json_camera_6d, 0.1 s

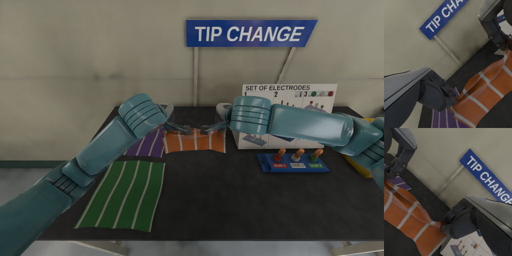R 98 -2 490, 0 56 83, 1 -83 56, 0, tips 15 39 124, 21 51 125, 5 50 124. L -79 -3 492, 0 55 83, -1 83 -55, 0, tips 16 -37 124, 22 -49 125, 4 -51 124. Base. Head 0 43. Camera 537, 0 -73 -68
{"right": {"position": [0.098, -0.002, 0.490], "rotation": [-1.000, -0.007, 0.000, 0.006, -0.830, 0.558], "gripper": 0.000, "thumb": [0.015, 0.039, 0.124], "index": [0.021, 0.051, 0.125], "middle": [0.005, 0.050, 0.124]}, "left": {"position": [-0.079, -0.003, 0.492], "rotation": [1.000, 0.004, -0.006, -0.007, 0.833, -0.553], "gripper": 0.000, "thumb": [0.016, -0.037, 0.124], "index": [0.022, -0.049, 0.125], "middle": [0.004, -0.051, 0.124]}, "base": [0.000, 0.000, 0.000], "head": [-0.001, 0.751]}

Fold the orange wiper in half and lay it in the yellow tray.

{"right": {"position": [0.092, 0.017, 0.463], "rotation": [-1.000, 0.000, 0.006, 0.004, -0.835, 0.550], "gripper": 0.000, "thumb": [0.016, 0.050, 0.120], "index": [0.020, 0.041, 0.121], "middle": [0.004, 0.048, 0.124]}, "left": {"position": [-0.085, 0.016, 0.463], "rotation": [1.000, -0.001, 0.001, 0.002, 0.838, -0.545], "gripper": 0.000, "thumb": [0.017, -0.049, 0.120], "index": [0.020, -0.039, 0.120], "middle": [0.004, -0.050, 0.123]}, "base": [0.000, 0.000, 0.000], "head": [-0.001, 0.751]}
